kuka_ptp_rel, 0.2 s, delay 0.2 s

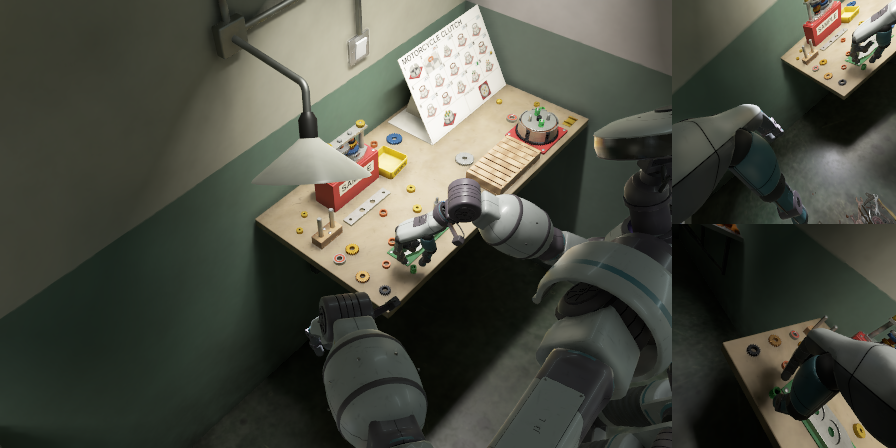R joints 39 12 -31 121 16 -90 10, 599 21 49, 0 0 -100, 87 50 0, 13, tips 21 34 153, 23 82 155, 9 54 93. L joints 69 105 -53 134 84 -58 26, 443 450 235, -25 5 -97, -95 17 25, 119, tips 22 14 152, 30 -130 154, 6 -130 154. Torso joints 477. Base. Camera -94 939 1428, 50 -47 -73, -73 -68 -6

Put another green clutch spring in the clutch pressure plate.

R: PTP_REL {A1 -0.38, A2 0.12, A3 -0.06, A4 -0.43, A5 -0.14, A6 0.80, A7 -0.13}
